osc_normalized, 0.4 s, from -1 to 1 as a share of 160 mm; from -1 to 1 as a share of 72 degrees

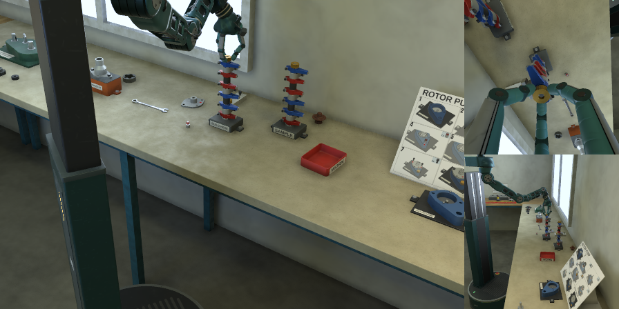R 504 375 280, -1 0 -100, -93 36 1, 24, tips 0 -21 152, 17 10 152, -18 10 152. Base. Camera -299 -1302 1037, 38 76 -53, 90 -43 2

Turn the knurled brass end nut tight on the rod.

[0.000, 0.002, 0.003, 0.004, -0.001, -0.376, 0.64, 0.000, -0.074, 0.029, 0.088, 0.050, 0.044, -0.094, 0.050, 0.043, 0.000, 0.000, 0.000]
